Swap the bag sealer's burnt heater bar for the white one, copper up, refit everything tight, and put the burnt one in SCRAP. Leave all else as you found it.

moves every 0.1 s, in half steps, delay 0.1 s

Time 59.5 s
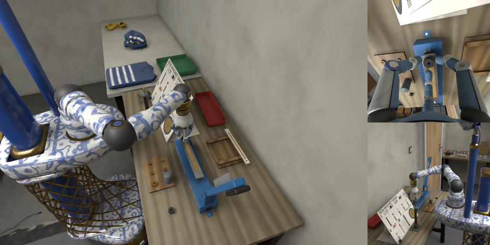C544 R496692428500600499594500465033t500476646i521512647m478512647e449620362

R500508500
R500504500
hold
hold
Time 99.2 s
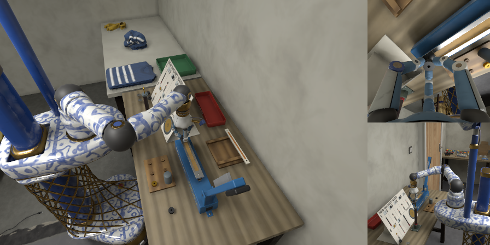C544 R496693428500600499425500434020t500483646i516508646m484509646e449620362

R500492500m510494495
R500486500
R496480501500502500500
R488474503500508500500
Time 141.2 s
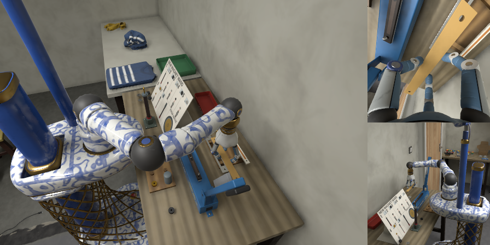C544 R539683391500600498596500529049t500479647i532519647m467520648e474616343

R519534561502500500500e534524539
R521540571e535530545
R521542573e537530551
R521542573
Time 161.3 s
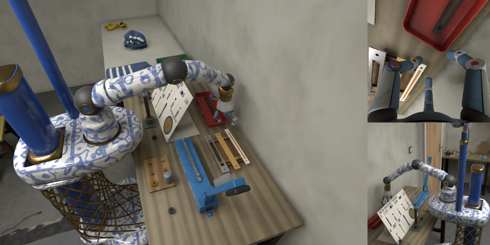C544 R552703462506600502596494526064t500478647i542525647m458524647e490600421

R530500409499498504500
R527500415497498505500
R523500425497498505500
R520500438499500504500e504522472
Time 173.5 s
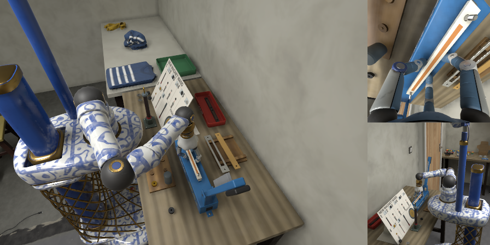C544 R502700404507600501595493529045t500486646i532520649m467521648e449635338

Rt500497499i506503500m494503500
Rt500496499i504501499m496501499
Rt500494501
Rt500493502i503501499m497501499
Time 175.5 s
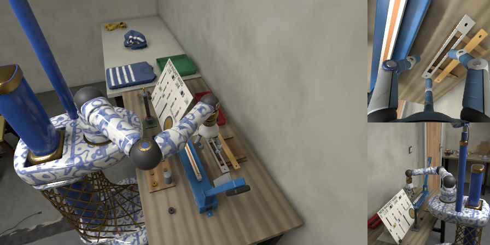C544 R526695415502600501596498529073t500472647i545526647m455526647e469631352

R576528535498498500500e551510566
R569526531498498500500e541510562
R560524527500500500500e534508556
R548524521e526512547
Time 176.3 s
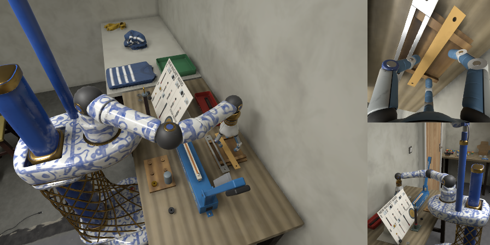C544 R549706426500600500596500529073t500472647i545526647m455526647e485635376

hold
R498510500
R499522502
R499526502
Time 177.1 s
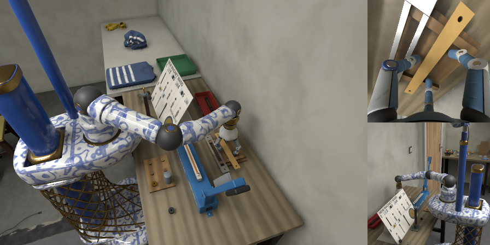C544 R549713426500600500596500529073t500472647i545526647m455526647e485638377

hold
R500500500498500500500
hold
hold
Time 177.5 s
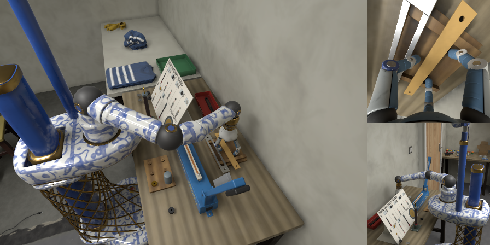C544 R549714426500600500596500529073t500472647i545526647m455526647e485638377

Rt500505500i493496500m507496500
Ri494497500m506496500
Rt500505500i494497500m506496500
Rt500504500i495497500m505497500
Ri495497500m505497500
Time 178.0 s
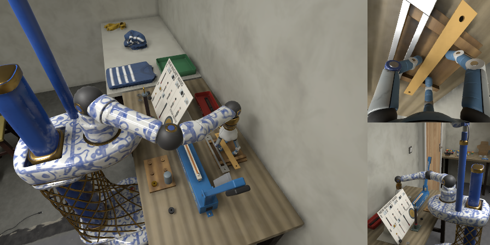C544 R549714426500600499596500529061t500476647i540523647m460523647e485638378

Rm505497500
Ri496497500m505497500
Rt500501499i496497500
Rt500502499i496497500m504497500
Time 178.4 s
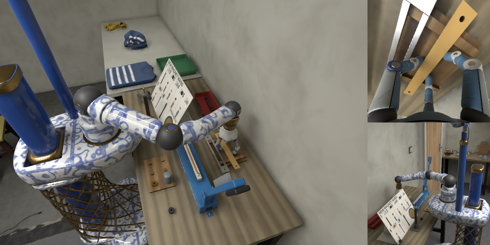C544 R549714426500600499596500529053t500478647i536521647m465520647e485638378

Rt500503498i496497500m504497500
Rt500504499
Rt500505499
R500498498t500506499
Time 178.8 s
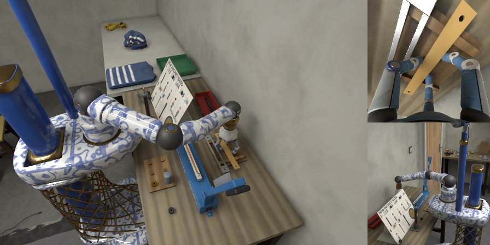C544 R549714426500600499596500529049t500478647i533519647m468519647e485638378

R498484499i498498501m501498500e499500496
R496466499
R479456491
R459450481
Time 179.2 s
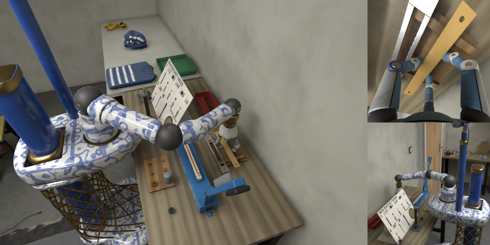C544 R548709426500600499596500529048t500480647i533520648m468520648e485637376

R436452472e466478436
R419456464e456486428
R415460461e448486426
R415460461e447480432
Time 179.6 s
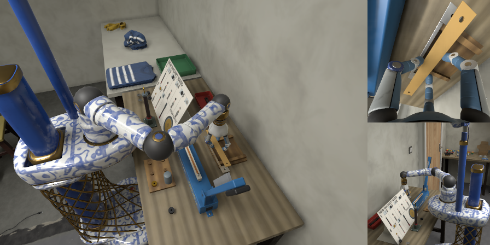C544 R533698419501600499596499529048t500480647i532520649m468520648e477633363

R417462464500500502500e444482437
R422464465e446488447
R433468469e453486458
R445476476e464488470
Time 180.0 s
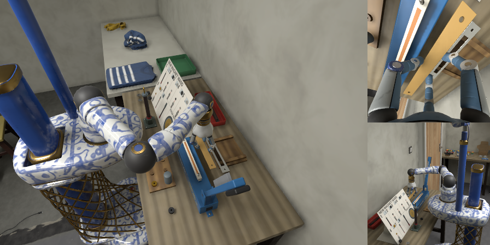C544 R515690411501600500596499529048t500480647i532520649m468520648e465629349

R457480482e470492476
R468484487
R484494494
R495500497
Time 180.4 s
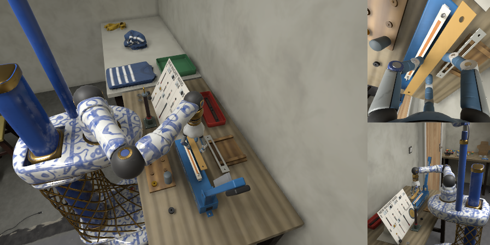C544 R507686407501600500596499529048t500480647i532520649m468520648e458627343

hold
hold
R493506497498500500500
R486512495498500499500e493510496
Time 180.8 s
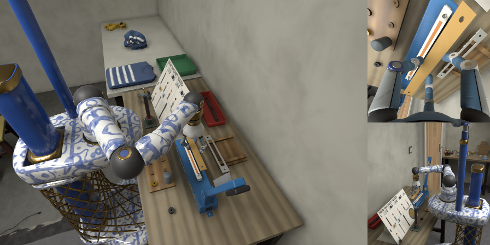C544 R507686407500600500596500529048t500480647i532520649m468520648e457627343

R482514494497498497500e485512489
R484514494e488508493
R489514496496500499500e495506497
R496514499496500499500e502502501
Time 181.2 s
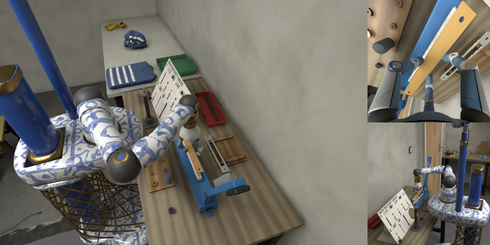C544 R503690405502600497595499530048t500480647i532520649m468520648e455628341

R498510500e502498501
R500506500498500500500e502504501
R500504500
R500506500
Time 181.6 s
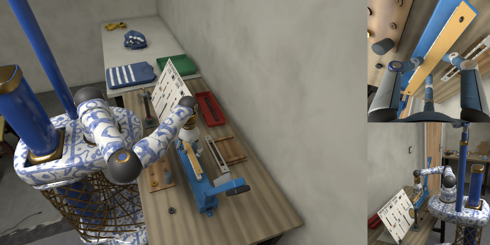C544 R503692405502600495595499530048t500480647i532520649m468520648e455629341

R500506500500500498500
R500506500
R500504500
hold
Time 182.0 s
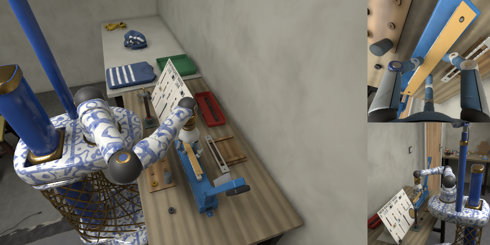C544 R503693405503600495595499530048t500480647i532520649m468520648e455630341

hold
R500502500502500500500
R500502498506500499500
R498502499
R498502499502500501500
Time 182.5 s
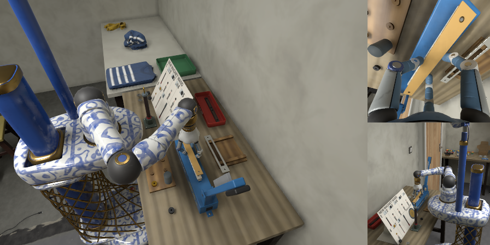C544 R503694405503600497595498530048t500480647i532520649m468520648e454631341

R500504500502500501500
R502504500504500501500
R500504500
R500502500502500501500
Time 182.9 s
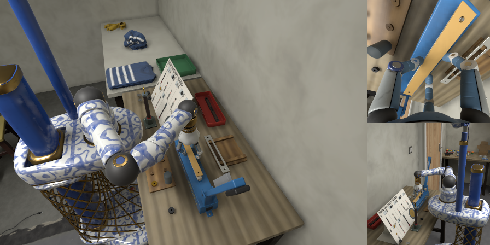C544 R503695405503600500595498530048t500480647i532520649m468520648e453632340

R500502500
hold
hold
R500498500
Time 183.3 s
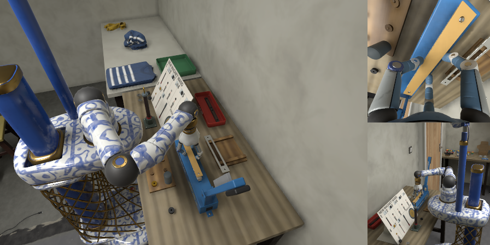C544 R503695405502600501595498530048t500480647i532520649m468520648e452632340

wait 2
R500504500502500500500
R500510500
R500510498
R500508500
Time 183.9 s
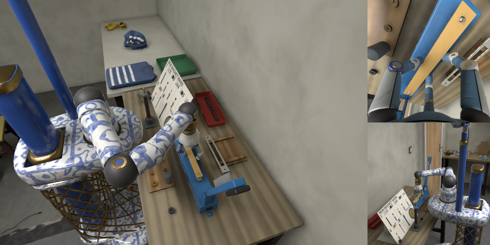C544 R503697405502600501595498530048t500480647i532520649m468520648e452633340

hold
hold
hold
R500502500500500502500
R502502500501498504500
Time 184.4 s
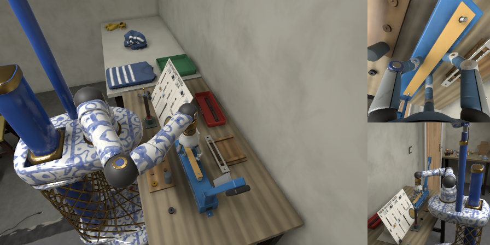C544 R503697405502600501595498530048t500480647i533520649m468520648e452633340

R502502500
R500502500
R498502500502502500500
R496502501
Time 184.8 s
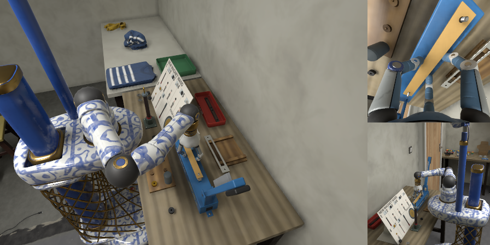C544 R503698405500600502595499531048t500480647i532520649m468520648e452633340

Re498510500
R500502500500500502500
hold
hold
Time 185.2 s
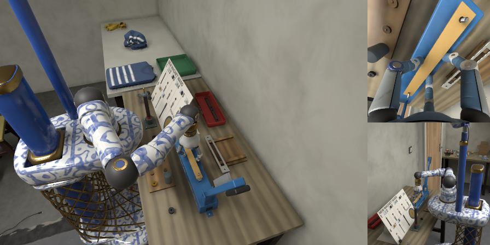C544 R503699405500600503595499530048t500480647i532521649m468520648e452635340

hold
Rt500497499i507504501m493504501
hold
Rt500497499i507504501m493504501
Rt500496499i505503500m494503500
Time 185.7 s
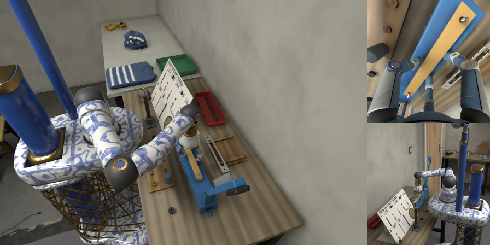C544 R503699405500600503595499530056t500478646i536523649m464523649e452635340

Rt500495500i503501499m496501499
Rt500494501i503500499m497501499
Rt500493501i503500499m497501499
Rt500493501i503501499m496501499
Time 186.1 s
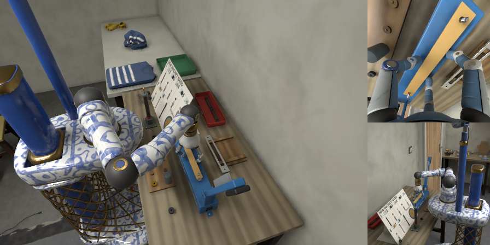C544 R503699405500600503595499530066t500473646i541525649m458525648e452635340

Rt500494500i503501499m496501499
Rt500496500i503501499m496502499
Ri503501499
hold
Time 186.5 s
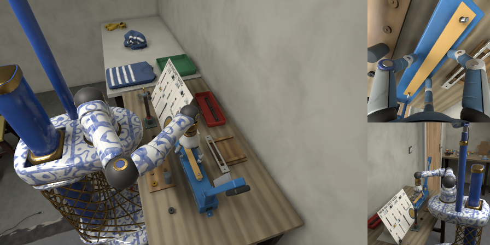C544 R503699405500600503595499530077t500465647i544526648m454526647e452635340

R500498500i502501499
R500486500
R504472501
R519466510
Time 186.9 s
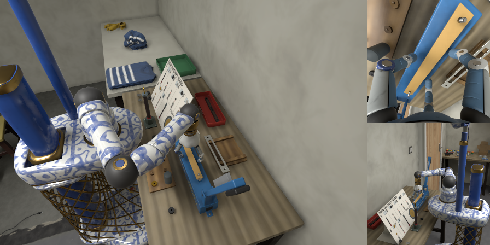C544 R503696405500600503595499530080t500464647i547527647m453527647e452634340

R535468518e536482522
R558480529498500500500e554492537
R573494538e563494547
R578508541498500499500e562502553
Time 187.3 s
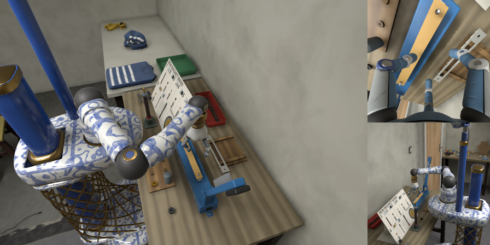C544 R513691410499600502595500530080t500464647i547527647m453527647e460631345

R577520539e556510555
R568534533
R556542528
R542542523499500496500
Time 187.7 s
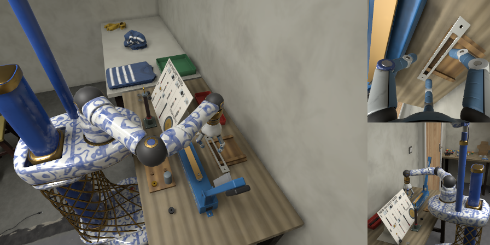C544 R527695417499600501595501530080t500464647i547527647m453527647e472632357

R533538517e521518530
R523534511e513522522
R514526507500500498500e510516516
R507514503e504510507
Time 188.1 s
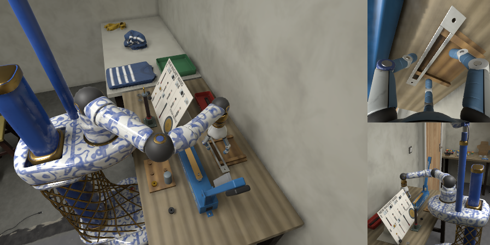C544 R535705422500600500595500530080t500464647i547527647m453527647e477636363

Re500502500
hold
hold
R500510500
